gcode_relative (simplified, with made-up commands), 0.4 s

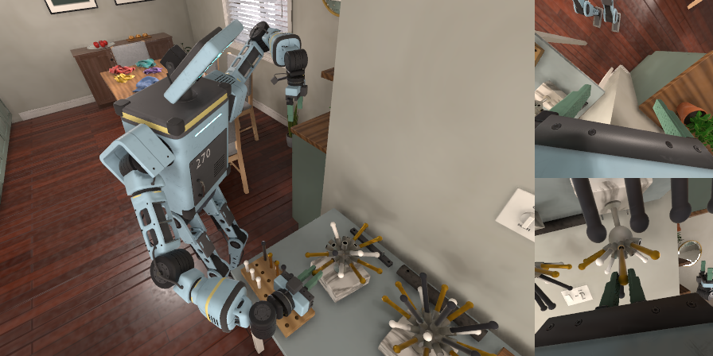R 593 -266 997, 41 91 -9, -91 41 0, 16. L 340 291 1216, 0 0 -100, 0 100 0, 110. Base. Camera 678 -714 1742, -34 69 -64, 92 39 -6

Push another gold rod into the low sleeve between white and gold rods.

T1 G91 G1 X4.4 Y10.2 Z-4.4 A0.0 B0.0 C0.0 S0.0
